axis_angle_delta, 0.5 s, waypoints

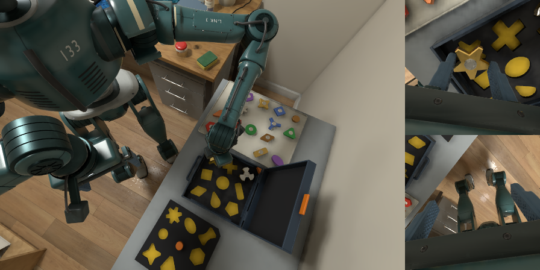R 353 9 293, 0 0 -100, 0 -100 0, 110. L 384 292 60, 0 1 -100, 100 -9 0, 49. Base. Camera 517 155 731, -32 18 -93, 47 88 1

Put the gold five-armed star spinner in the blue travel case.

right position: 0.0 0.0 0.0
left position: 0.0 -0.2 -0.2; rotation: -0.82 0.02 0.57 0.6; gripper: 4.0
